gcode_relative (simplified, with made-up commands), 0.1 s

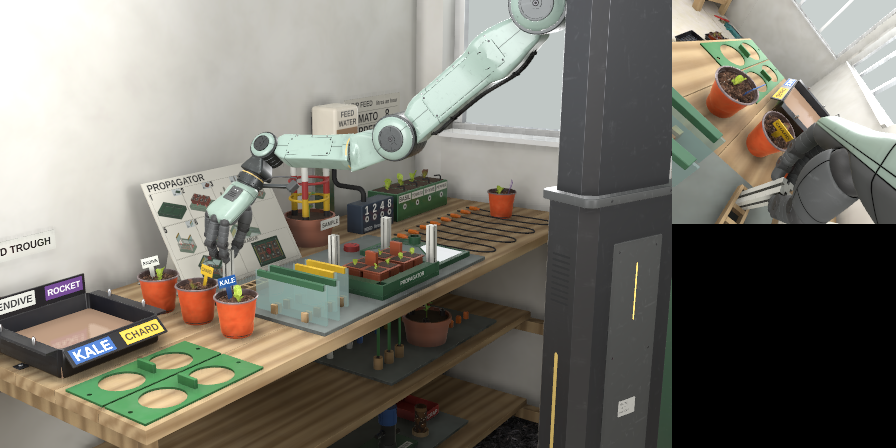R 615 450 123, 19 7 -98, -34 94 0, 14, tips 19 38 148, 30 71 150, 8 71 149, -13 48 76. Camera -1167 1240 684, 83 -51 -25, -52 -85 -1

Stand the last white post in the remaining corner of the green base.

G91 G1 X-0.1 Y-0.1 Z6.8 A0.0 B0.0 C0.0 S0.0
